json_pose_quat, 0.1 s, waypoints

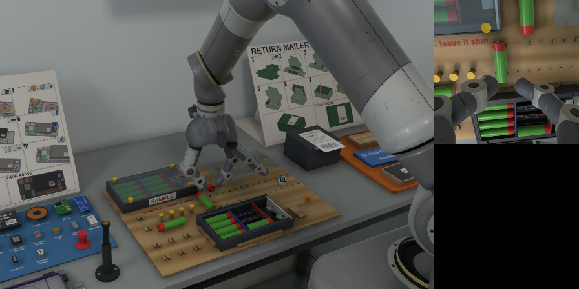R 609 62 83, -1 -7 -100, -8 -99 8, 19, tips 0 -22 175, 30 121 160, 0 20 178, -30 122 159. Camera -261 594 720, 75 -47 -47, -49 -87 7
{"arm": {"position": [0.609, 0.062, 0.083], "rotation": [0.038, 0.998, -0.040, -0.004], "gripper": 0.019, "thumb": [0.000, -0.022, 0.175], "index": [0.030, 0.121, 0.160], "middle": [0.000, 0.020, 0.178], "ring": [-0.030, 0.122, 0.159]}}

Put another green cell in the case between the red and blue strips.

{"arm": {"position": [0.617, 0.066, 0.079], "rotation": [0.020, 1.000, 0.009, 0.001], "gripper": 0.018, "thumb": [0.000, -0.021, 0.175], "index": [0.030, 0.125, 0.156], "ring": [-0.030, 0.125, 0.156]}}
